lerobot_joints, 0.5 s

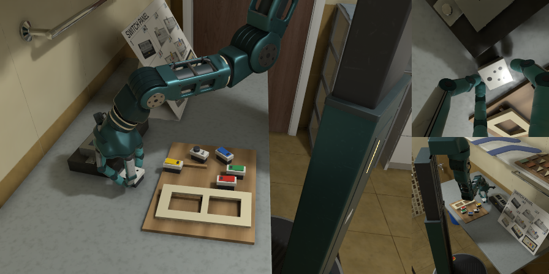R joints -73 14 77 -19 -55 -150, 240 420 30, 0 1 -100, -66 -75 -1, 37, tips 0 -8 152, 55 32 152, -8 4 153. Torso joints 796. Base. Camera -264 747 572, 51 -63 -59, -77 -64 2
{"j1.pos": -73.0, "j2.pos": 14.5, "j3.pos": 77.1, "j4.pos": -19.0, "j5.pos": -55.3, "j6.pos": -149.7, "grip.pos": 25, "thumb_x.pos": 0.0, "thumb_y.pos": -8.3, "thumb_z.pos": 152.1, "index_x.pos": 54.9, "index_y.pos": 31.7, "index_z.pos": 152.3, "middle_x.pos": -7.5, "middle_y.pos": 4.4, "middle_z.pos": 152.5, "t1.pos": 795.6, "forward.pos": 0.0, "left.pos": 0.0, "turn_left.pos": 0.0}

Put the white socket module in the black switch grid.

{"j1.pos": -73.0, "j2.pos": 14.5, "j3.pos": 76.9, "j4.pos": -18.9, "j5.pos": -55.4, "j6.pos": -149.7, "grip.pos": 17, "thumb_x.pos": 0.0, "thumb_y.pos": -7.6, "thumb_z.pos": 151.7, "index_x.pos": 38.9, "index_y.pos": 22.7, "index_z.pos": 152.3, "middle_x.pos": -6.0, "middle_y.pos": 3.6, "middle_z.pos": 151.7, "t1.pos": 795.6, "forward.pos": 0.1, "left.pos": 0.0, "turn_left.pos": 0.0}
